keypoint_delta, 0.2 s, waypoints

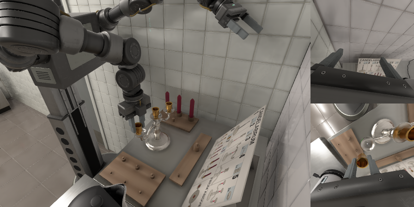R -90 436 515, 0 100 0, 74 0 68, 32. L 316 136 625, 58 53 -62, -72 -2 -70, 110. Camera 1507, -3 54 84, 100 5 0

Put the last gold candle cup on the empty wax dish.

R501514536516500499481500502 L500500501
